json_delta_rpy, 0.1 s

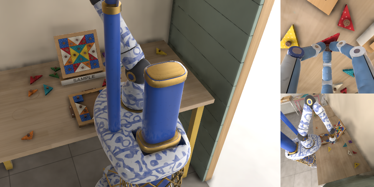R 398 -17 70, 2 1 -100, 100 5 2, 8, tips 0 -12 146, 11 6 146, -9 5 146. Base. Camera -854 412 1107, 68 -31 -67, -39 -92 4

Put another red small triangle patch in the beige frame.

{"arm": {"position": {"x": -15.9, "y": 23.0, "z": 1.0}, "rotation": {"roll": 0.0, "pitch": 0.1, "yaw": -3.0}, "grip": 0.00}}
